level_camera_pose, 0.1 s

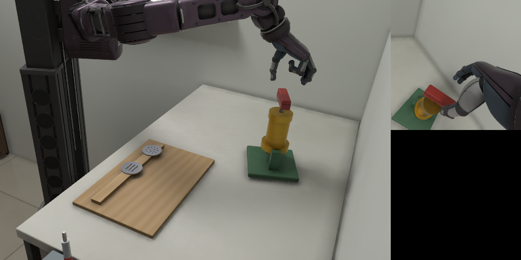R 241 310 822, 1 100 9, 100 0 -9, 58, tips 12 4 104, 20 75 105, 5 74 105, -9 34 53, -18 33 47. Base. Camera 569, 3 49 87, 100 -6 0
R560577455501600509600500491058t500500500i500500500m500500500r500500500l500500500 B500500500

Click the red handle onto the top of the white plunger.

R560568455501600509600500491058r500500502l500500501
